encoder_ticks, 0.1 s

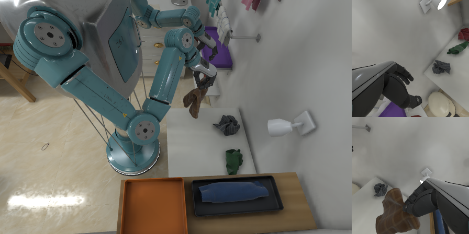R joints 47 16 -55 120 19 -109 59, 416 -44 534, 0 0 -100, 100 6 0, 0, tips 16 38 125, 18 51 126, 4 48 125. L joints 7 26 -14 119 13 -83 27, 427 256 417, 0 0 -100, -100 -6 0, 45, tips 15 -17 124, 21 -77 126, 4 -77 125. Torso joints 580. Base. Camera 357 -536 1079, -2 51 -86, 98 17 8
2581,2227,1417,3409,2261,808,2724,0,16,38,125,18,51,126,4,48,125,2126,2348,1894,3404,2194,1104,2356,45,15,-17,124,21,-77,126,4,-77,125,580,0,0,2048

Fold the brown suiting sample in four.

2581,2227,1417,3409,2261,808,2724,0,17,57,118,19,37,120,5,43,122,2125,2347,1896,3403,2199,1104,2356,44,15,-18,124,21,-75,126,4,-77,125,580,0,0,2048
